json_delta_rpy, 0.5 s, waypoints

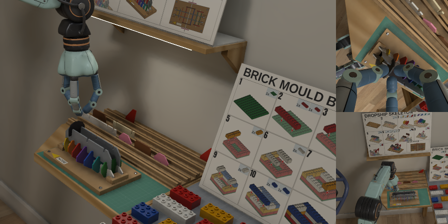R 476 63 882, 8 -6 -99, 62 -78 10, 11, tips 0 -15 146, 11 6 145, -11 6 145. Base. Camera 338 -958 1322, 31 87 -39, 95 -29 10

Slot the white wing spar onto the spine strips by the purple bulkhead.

{"arm": {"position": {"x": 28.9, "y": 52.0, "z": -18.7}, "rotation": {"roll": 0.3, "pitch": -2.8, "yaw": 33.1}, "grip": 0.11, "thumb": {"thumb_x": 0.0, "thumb_y": -0.9, "thumb_z": 1.0}, "index": {"index_x": 2.9, "index_y": 2.0, "index_z": 2.0}, "middle": {"middle_x": -2.9, "middle_y": 2.1, "middle_z": 2.0}}, "base": {"forward": -0.1, "left": 0.1, "turn_left": 0.0}}
